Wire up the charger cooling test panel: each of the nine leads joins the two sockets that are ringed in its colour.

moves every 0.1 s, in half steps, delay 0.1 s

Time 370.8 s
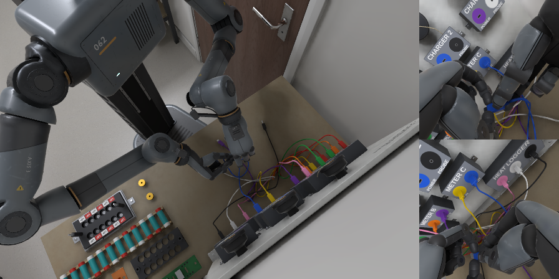C570 R503688299589522541519563425000t518539624i524548624m506551627r486543556e386635254 L509689301518597486467519592000t517467607i525444609m506456569r487460561e502675415

Rt503531485i499485493m500483489r500500501 Lm500500497r500499497
Rt500514493i500498498m500496494r500498504
Rt499495499i501513500m500512499r500499505 Lm500500497
Rt498488500i502518500m500516499r500497507 Lm500499498r500499499
Rt498486501i502518500m500515499r500498507
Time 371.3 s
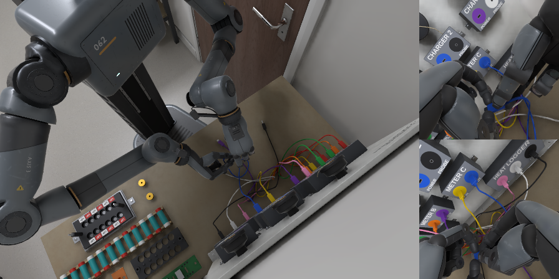C570 R503688299589522541519563425000t518538623i524551624m506555625r487541559e386635254 L509689301518597486467519592000t517467607i525444609m506456565r487459557e502675415

Rt499489501m500507500r500499505
Rt500496500i500503500
Rm500499500
Rt500501500
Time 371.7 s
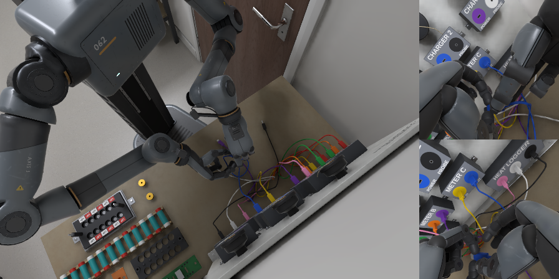C570 R503688299589522541519563425025t517526623i525568624m506568625r487540566e386635254 L509689301518597486467519592000t516467607i525445609m506455564r487458557e502675415

R497498500
R489496496
R477494490
R473494488
R477494490
